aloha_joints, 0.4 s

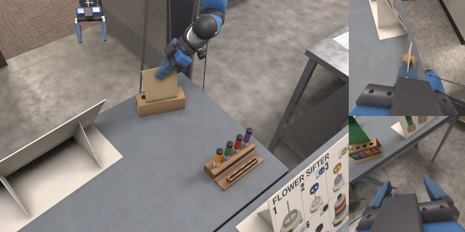R joints 17 -25 136 33 -79 -46, 395 -189 1042, 60 37 -70, 53 -85 0, 88. L joints 10 7 119 37 -101 -48, 522 162 1097, 40 -53 -75, -80 -60 1, 6. Torso joints 804. Base. Camera 1242 495 1853, -59 -22 -78, -38 92 2
[0.179, 0.115, 2.070, 0.646, -1.763, -0.833, 0.07, 0.303, -0.443, 2.368, 0.578, -1.376, -0.809, 0.93, 0.804, 0.000, 0.000, 0.000]

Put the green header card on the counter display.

[0.178, 0.104, 2.051, 0.651, -1.726, -0.841, 0.06, 0.302, -0.440, 2.365, 0.577, -1.377, -0.807, 0.93, 0.804, 0.000, 0.000, 0.000]
